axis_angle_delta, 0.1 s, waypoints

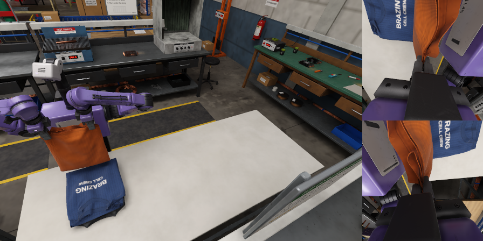R 294 -98 1244, -14 0 -99, 99 2 -14, 9. L 292 102 1244, -14 0 -99, -99 -1 14, 7. Base. Camera 1058 235 1909, -66 34 -67, 40 92 7

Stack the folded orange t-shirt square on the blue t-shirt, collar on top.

right position: -0.1 -0.2 0.0; rotation: -0.11 -0.89 -0.44 0.8; gripper: 0.5
left position: 0.0 -0.1 0.1; rotation: 0.68 -0.73 -0.10 0.5; gripper: 0.7
base: 0.4 0.0 1.9
